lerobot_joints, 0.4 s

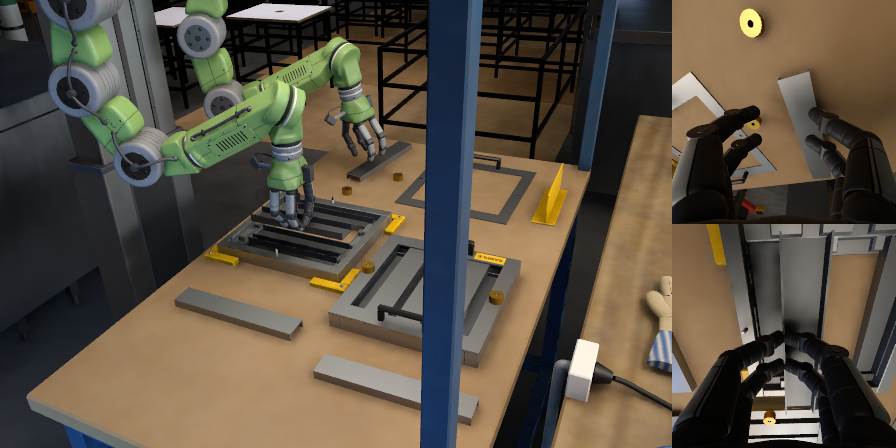R joints -22 -13 30 99 113 156 45, 394 -68 82, 0 0 -100, -1 100 0, 0, tips 18 -5 146, 18 6 146, -18 6 145, -18 -5 146. L joints 27 -23 21 116 135 127 79, 363 342 72, 21 10 -97, -87 48 -13, 54, tips 18 35 147, 18 -35 146, -18 -35 146, -18 35 146. Torso joints 809. Base. Camera 1030 -998 709, -44 75 -49, 88 47 -5
{"right_j1.pos": -22.3, "right_j2.pos": -12.6, "right_j3.pos": 30.1, "right_j4.pos": 98.6, "right_j5.pos": 113.0, "right_j6.pos": 156.2, "right_j7.pos": 44.9, "right_grip.pos": 0, "right_thumb_x.pos": 18.4, "right_thumb_y.pos": -5.4, "right_thumb_z.pos": 146.0, "right_index_x.pos": 18.4, "right_index_y.pos": 5.8, "right_index_z.pos": 145.9, "right_middle_x.pos": -18.4, "right_middle_y.pos": 6.0, "right_middle_z.pos": 145.4, "right_ring_x.pos": -18.4, "right_ring_y.pos": -5.4, "right_ring_z.pos": 145.5, "left_j1.pos": 27.5, "left_j2.pos": -22.5, "left_j3.pos": 21.2, "left_j4.pos": 116.4, "left_j5.pos": 135.1, "left_j6.pos": 127.4, "left_j7.pos": 79.1, "left_grip.pos": 43, "left_thumb_x.pos": 18.4, "left_thumb_y.pos": 34.7, "left_thumb_z.pos": 146.5, "left_index_x.pos": 18.4, "left_index_y.pos": -35.0, "left_index_z.pos": 146.4, "left_middle_x.pos": -18.4, "left_middle_y.pos": -34.6, "left_middle_z.pos": 146.4, "left_ring_x.pos": -18.4, "left_ring_y.pos": 34.9, "left_ring_z.pos": 146.5, "t1.pos": 808.5, "forward.pos": 0.0, "left.pos": 0.0, "turn_left.pos": 0.0}

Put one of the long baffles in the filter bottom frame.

{"right_j1.pos": -33.4, "right_j2.pos": -5.7, "right_j3.pos": 22.1, "right_j4.pos": 98.5, "right_j5.pos": 117.1, "right_j6.pos": 152.1, "right_j7.pos": 59.7, "right_grip.pos": 0, "right_thumb_x.pos": 18.4, "right_thumb_y.pos": 20.3, "right_thumb_z.pos": 129.5, "right_index_x.pos": 18.4, "right_index_y.pos": -31.1, "right_index_z.pos": 120.1, "right_middle_x.pos": -18.4, "right_middle_y.pos": -27.9, "right_middle_z.pos": 121.5, "right_ring_x.pos": -18.4, "right_ring_y.pos": 28.6, "right_ring_z.pos": 121.3, "left_j1.pos": 37.2, "left_j2.pos": -12.0, "left_j3.pos": 27.0, "left_j4.pos": 99.6, "left_j5.pos": 122.6, "left_j6.pos": 144.7, "left_j7.pos": 71.4, "left_grip.pos": 43, "left_thumb_x.pos": 18.4, "left_thumb_y.pos": 34.9, "left_thumb_z.pos": 146.4, "left_index_x.pos": 18.4, "left_index_y.pos": -34.6, "left_index_z.pos": 146.4, "left_middle_x.pos": -18.4, "left_middle_y.pos": -34.7, "left_middle_z.pos": 146.4, "left_ring_x.pos": -18.4, "left_ring_y.pos": 34.9, "left_ring_z.pos": 146.4, "t1.pos": 808.5, "forward.pos": -0.1, "left.pos": 0.1, "turn_left.pos": 0.0}
